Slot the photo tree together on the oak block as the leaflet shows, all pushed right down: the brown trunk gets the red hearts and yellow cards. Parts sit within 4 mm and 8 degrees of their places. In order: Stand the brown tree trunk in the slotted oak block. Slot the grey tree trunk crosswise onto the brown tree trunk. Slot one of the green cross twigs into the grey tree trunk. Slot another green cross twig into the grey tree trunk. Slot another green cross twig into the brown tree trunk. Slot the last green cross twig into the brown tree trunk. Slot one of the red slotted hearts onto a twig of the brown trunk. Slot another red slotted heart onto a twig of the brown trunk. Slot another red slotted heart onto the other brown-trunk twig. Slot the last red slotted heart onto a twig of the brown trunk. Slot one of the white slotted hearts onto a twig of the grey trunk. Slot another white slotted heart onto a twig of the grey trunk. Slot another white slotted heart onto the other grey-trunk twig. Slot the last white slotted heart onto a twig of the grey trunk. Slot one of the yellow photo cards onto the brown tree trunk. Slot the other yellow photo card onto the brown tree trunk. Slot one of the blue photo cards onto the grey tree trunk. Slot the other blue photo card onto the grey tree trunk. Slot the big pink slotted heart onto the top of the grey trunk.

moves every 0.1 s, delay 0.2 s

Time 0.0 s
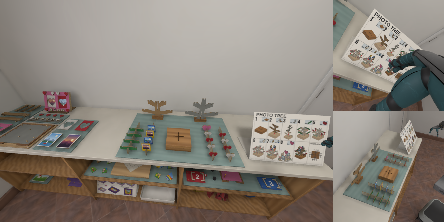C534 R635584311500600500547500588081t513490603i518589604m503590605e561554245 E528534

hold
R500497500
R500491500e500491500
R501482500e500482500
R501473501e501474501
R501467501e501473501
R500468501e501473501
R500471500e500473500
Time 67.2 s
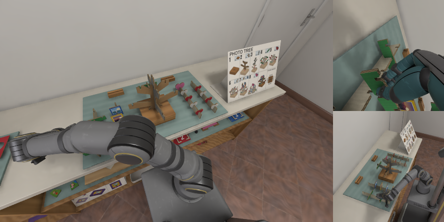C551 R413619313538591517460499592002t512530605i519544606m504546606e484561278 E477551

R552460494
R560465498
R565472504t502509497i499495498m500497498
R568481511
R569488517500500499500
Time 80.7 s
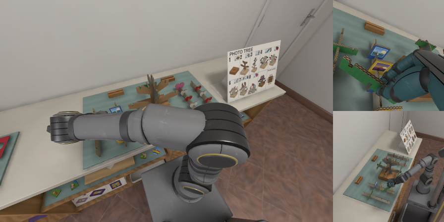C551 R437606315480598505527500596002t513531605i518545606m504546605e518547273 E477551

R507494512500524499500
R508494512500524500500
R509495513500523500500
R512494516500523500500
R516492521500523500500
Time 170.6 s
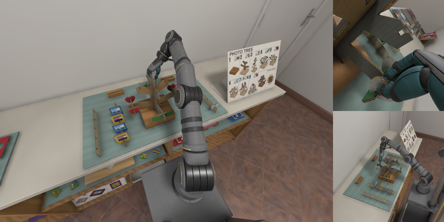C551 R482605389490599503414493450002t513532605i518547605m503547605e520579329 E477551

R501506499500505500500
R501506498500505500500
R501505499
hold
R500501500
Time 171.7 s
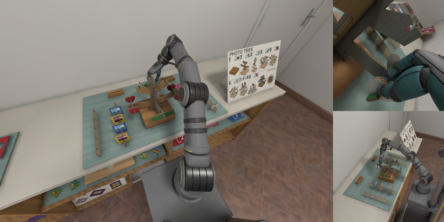C551 R483608389490599504411493455003t513531605i518547605m503547605e522574326 E477551

Rt500498500i500503500m500503500
Rt500497500i500503500m500503500
Rt500494500i500505500m500506500
hold
hold
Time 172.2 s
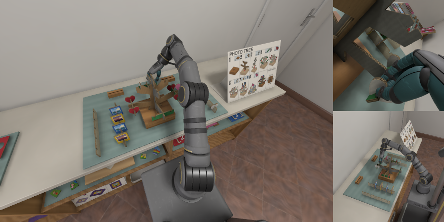C551 R483608389490599504411493455011t513528605i518551606m503551605e522574326 E477551

Rt500499500
hold
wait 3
R500491500
R501482500
R503472499500502500500
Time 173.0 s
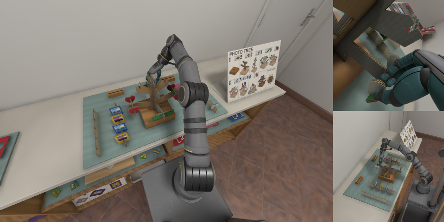C551 R483608389490599504411493455017t512525605i518554605m503554605e522574326 E477551

R508469498500505499500
R516474497500510499500
R524484496500515499500
R531493495499519499500
R534497494499522499500
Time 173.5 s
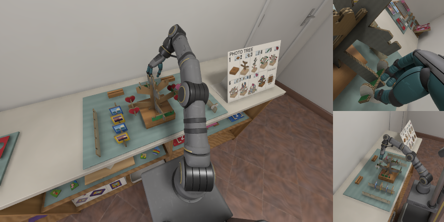C551 R487597388491600505407494464017t513525605i518554606m503554605e524571323 E477551

R534498494499523499500
R532498495499524499500
R529498496499523499500
R526497497499523499500
R525496497499523499500
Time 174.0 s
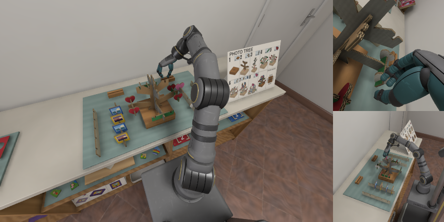C551 R501596386494600506400495496017t513525605i518554605m503554605e530558310 E477551

R524496498499523499500
R524497497499523499500
R524498497499523499500
R524501495499523499500
R524505494498523499500
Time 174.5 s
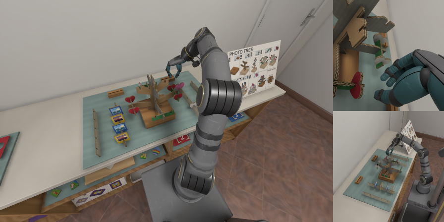C551 R511595384498600505405496530017t513525605i518554606m503554605e530553299 E477551

R525509491498523499500
R525513489498524499500
R525517487499523500500
R525521485499523500500
R526526483499523500500
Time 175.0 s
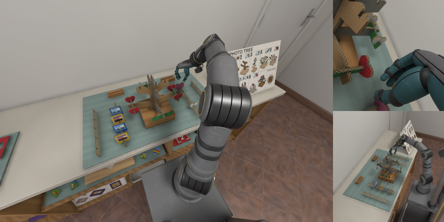C551 R523600380500600503423498564017t513525605i518554606m503554605e529549289 E477551

R526529481498523500500
R526532480498523500500
R525532480498523500500
R523533483499521500500
R518532486499517500500
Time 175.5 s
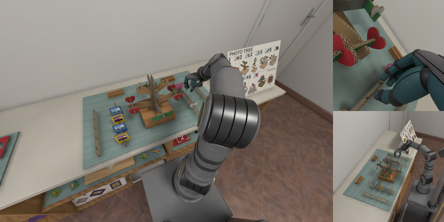C551 R533611372500600502446499584017t513525605i518554606m503554605e526547279 E477551

R512529491499511500500
R507524495
R503516498
hold
hold
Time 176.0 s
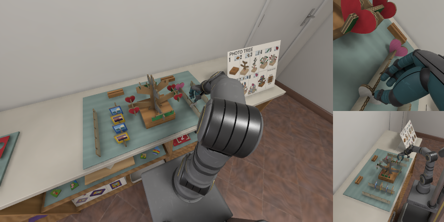C551 R538623368500600501460500592017t513525605i518554606m503554605e526547277 E477551

hold
hold
R499506501
R499512502
R499517502
R500516501
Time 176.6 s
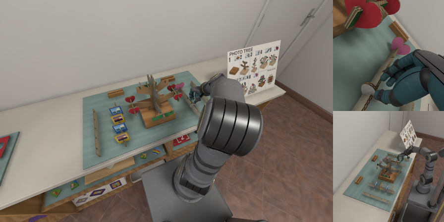C551 R538625368500600500460500592017t513525605i518554606m503554605e526547278 E477551

R500511500
R500506500
hold
Rt500505500i500497500m500497500
Rt500507500i500494500m500495500
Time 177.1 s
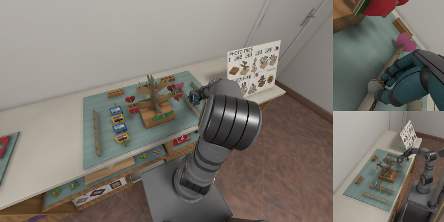C551 R538630368500600500460500592017t513525605i518554606m503554605e527547280 E477551

Rm500495500
Rt500507500i500494500m500494500
Rt500506500i500494500m500494500
Rt500501500i500494500m500494500
Rt500505498i499497499m500499499
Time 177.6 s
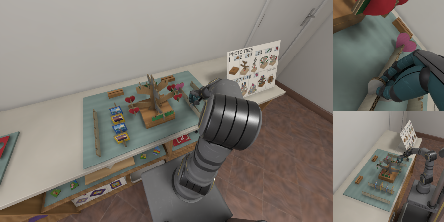C551 R538630368500600500460500592004t513531606i518548606m503548606e527547280 E477551

Rt501509497i499496498m500499499
Ri499497498
Ri500498498
Ri500499499
hold
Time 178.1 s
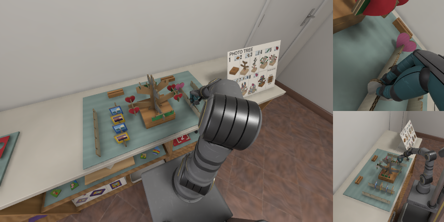C551 R538630368500600500460500592002t512531605i518545606m503547606e527547280 E477551

hold
R500492501
R500483500
R499472498500499500500
R496466494500497500500
R489466483500492500500
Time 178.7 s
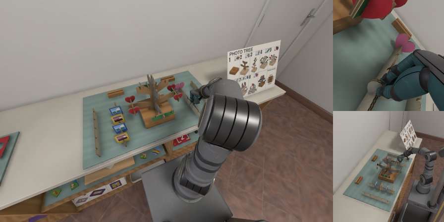C551 R538626368500600501460500592002t512531605i518545606m503547606e526547278 E477551

R482469472500486500500
R476474461499481500500
R474477457499478500500
R474481458499477500500
R476483463500477501500
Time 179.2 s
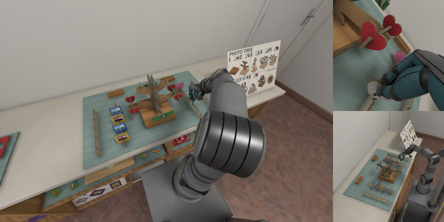C551 R531612356501600501443500582002t512531605i518545606m503547606e521547265 E477551

R480485470499477501500
R484487475499476501500
R488489482499476500500
R491491487499476500500
R493492491500477500500
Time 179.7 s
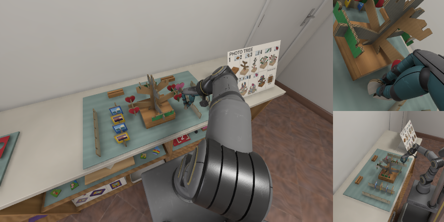C551 R523606344500600501421500561002t512531605i518545606m503547606e520548257 E477551

R493493493499477501500
R493492494499477501500
R492492494499477501500
R490492494500477500500
R488491495500477500500
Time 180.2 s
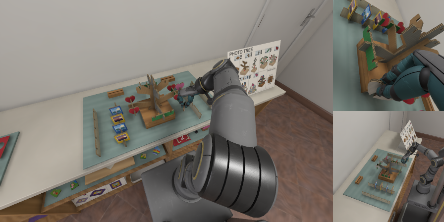C551 R519603339499600500405499530002t512531605i518545606m503547606e522547261 E477551

R486490496500477500500
R485489497499477500500
R483488498499477500500
R481487498499477500500
R480487499500477501500
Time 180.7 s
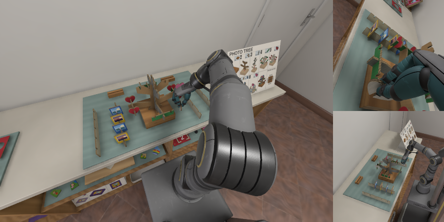C551 R514598337500600500400500496002t512531605i518545606m503547606e524547266 E477551

R481488499500479501500
R484494499500482501500
R488502500499486500500i500498498
R492510500499491500500
R496515501
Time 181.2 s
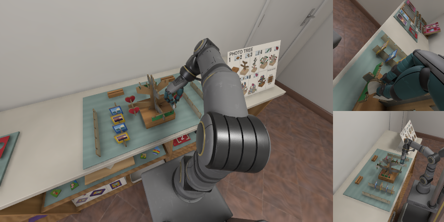C551 R506594336499600499407499464002t512531605i518545606m503547606e524546271 E477551

R499512500
R500507500
hold
hold
hold
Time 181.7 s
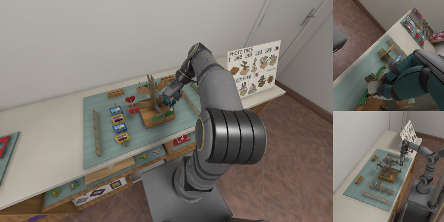C551 R505598336499600498408499461002t512531605i518545606m503547606e524546273 E477551

R501501501500502502500
R502503502500505504500
R503505502500508506500
R502506502500507505500
R501507501
R500507501
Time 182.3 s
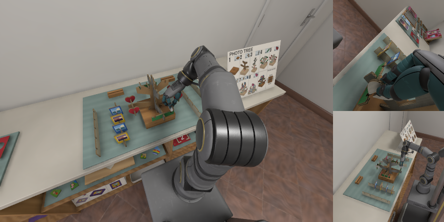C551 R505600337494600499406494468002t512531605i518545606m503547606e524546272 E477551

R501507501
R501507501
R500508501
R500507500
R500507500
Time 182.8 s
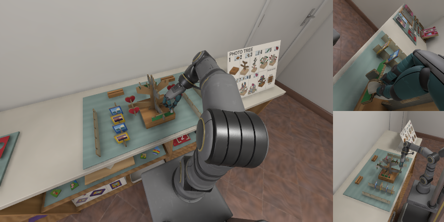C551 R505603337493600499405493468002t512531605i518545606m503547606e524546272 E477551

R500506500
R500507501
R500507501
R500507501500501500500
R500505500
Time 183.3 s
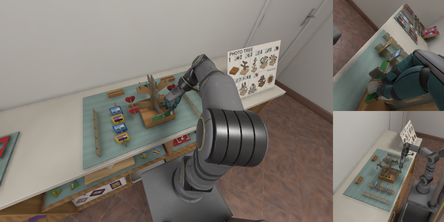C551 R505606337493600499405493468002t512531605i518545606m503547606e524546272 E477551

hold
hold
hold
Rt501506498i500499499
Rt500502500i500499500m500499500
Rt500499500i500501500m500501500
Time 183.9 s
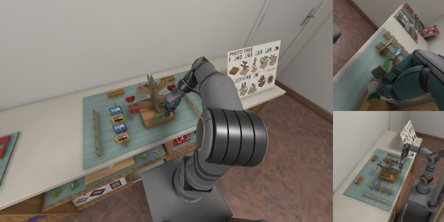C551 R505607336493600499405493469003t512531605i518545606m503547606e524546272 E477551

Rt500499500i500502501m500502500
Rt500499500i500503501m500503500
Rt500498500i500504501m500503500
Rt501495500i499507500m500506500
Rt501494499i499507499m500507500
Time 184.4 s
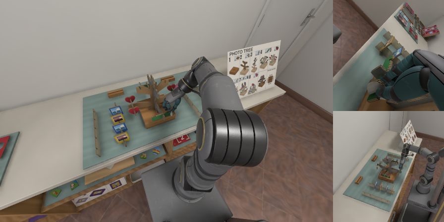C551 R505607336493600499405493469008t512528606i518548607m503550606e524546272 E477551

Rt501496499m500504500
Ri501505498m500501499
Rt500500499i501503499
hold
hold
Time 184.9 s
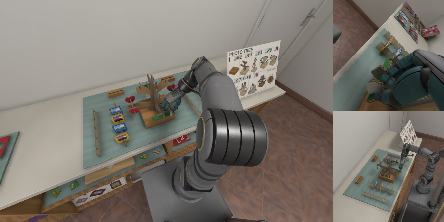C551 R505607336493600499405493469018t513524604i518555606m503555605e524546272 E477551

Ri500499500
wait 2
R501492501
R501483501
R502473501500502500500
R503470500500504500500
R506477500500509500500
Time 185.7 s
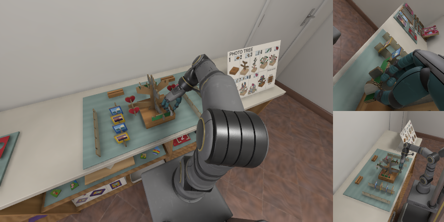C551 R505601337493600499405493470017t513524604i518554606m503555605e524546271 E477551

R510488500500513500500
R514498500500518500500e495501486
R516503499500521499500
R517505499499523499500
R517505499499523499500
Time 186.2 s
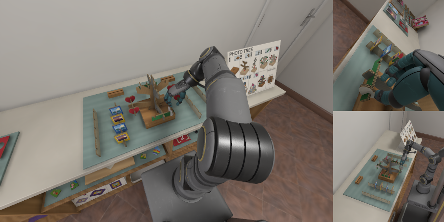C551 R510597336493600501401494489017t513524604i518554606m503555605e523547266 E477551

R518505500499523499500
R519506501500523499500
R520507503500523498500
R523508507499523498500
R527509512499523499500
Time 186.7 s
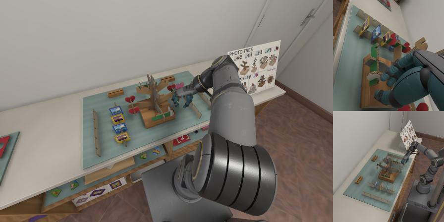C551 R517600336495600502403495523017t513524604i518554606m503555605e521548259 E477551

R531511516499523499500
R535513521499523499500
R538514525499523499500
R542516530499523499500
R545517534500523499500
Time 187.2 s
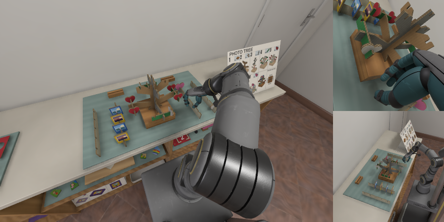C551 R531605343497600501416497554017t513524604i518554606m503555605e521547262 E477551

R548518536500523498500
R549518537500523499500
R551519536499523499500
R551520534499523499500
R550522528499521499500
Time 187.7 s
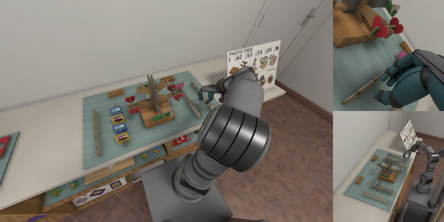C551 R553613359499600500442499581017t513524604i518554606m503555605e527546276 E477551

R544523521500518499500
R531523513500512499500
R517521507500507499500
R505514503
R501507501
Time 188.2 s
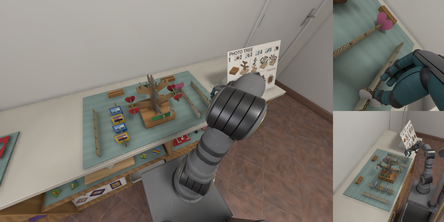C551 R568622365499600500460500591017t513524604i518554606m503555605e533549287 E477551

hold
hold
R499500500
hold
hold
hold
